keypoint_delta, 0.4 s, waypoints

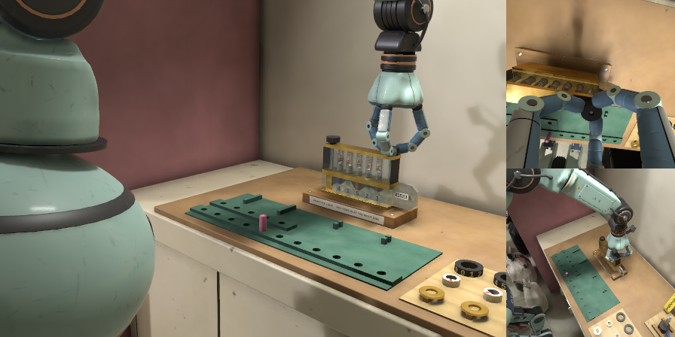R 249 220 916, -1 100 -1, 42 0 -91, 19, tips 0 -17 130, 18 0 131, -10 15 131. Base. Camera 341, 0 26 97, 100 -1 0

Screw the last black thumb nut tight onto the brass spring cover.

R500498500511500487490500513t500516489i471500482m516476479 B500500500
